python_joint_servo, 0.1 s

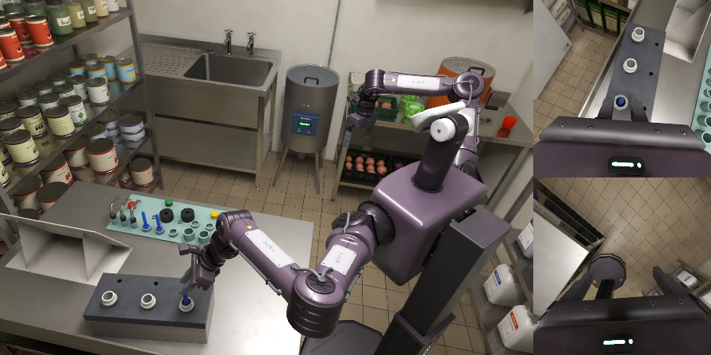R joints -35 144 46 99 -79 40 139, 483 -241 355, 0 0 -100, 0 -100 0, 110. L joints 58 125 -64 126 -66 -20 159, 300 606 247, 26 52 -81, 89 -45 0, 26. Torso joints 749. Base. Camera -270 779 1109, 62 -47 -63, -57 -82 6
right.servo_j([-0.603, 2.508, 0.810, 1.725, -1.386, 0.707, 2.431])
right.gripper.move(0.110)
left.servo_j([1.010, 2.174, -1.116, 2.195, -1.153, -0.348, 2.778])
left.gripper.move(0.026)
torso.move(0.749)
base.move(0.000, 0.000, 0.000)

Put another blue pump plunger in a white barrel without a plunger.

right.servo_j([-0.604, 2.509, 0.810, 1.724, -1.385, 0.707, 2.432])
left.servo_j([1.014, 2.179, -1.062, 2.190, -1.204, -0.312, 2.782])
